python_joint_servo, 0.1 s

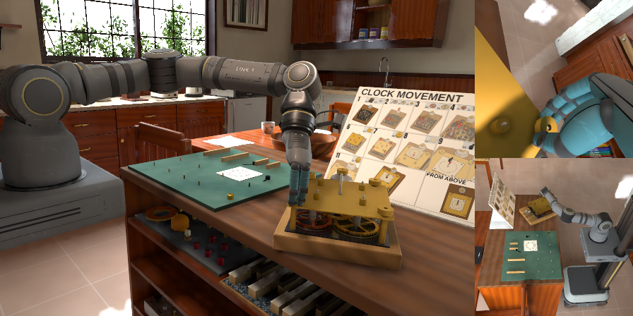R joints -3 80 -83 76 45 79 74, 369 -364 98, 0 8 -100, -79 -61 -4, 15, tips 13 23 104, 20 50 105, 6 52 106. Torso joints 593. Base. Camera -99 -719 323, 65 71 -26, 74 -67 1
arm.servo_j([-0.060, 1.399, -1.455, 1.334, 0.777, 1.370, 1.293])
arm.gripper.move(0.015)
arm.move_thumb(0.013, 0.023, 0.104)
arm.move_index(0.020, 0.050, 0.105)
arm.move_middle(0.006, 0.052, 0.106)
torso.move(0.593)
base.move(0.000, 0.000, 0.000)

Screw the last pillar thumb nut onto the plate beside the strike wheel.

arm.servo_j([-0.062, 1.399, -1.455, 1.336, 0.778, 1.370, 1.294])
arm.gripper.move(0.001)
arm.move_thumb(0.016, 0.051, 0.092)
arm.move_index(0.018, 0.038, 0.100)
arm.move_middle(0.004, 0.029, 0.093)
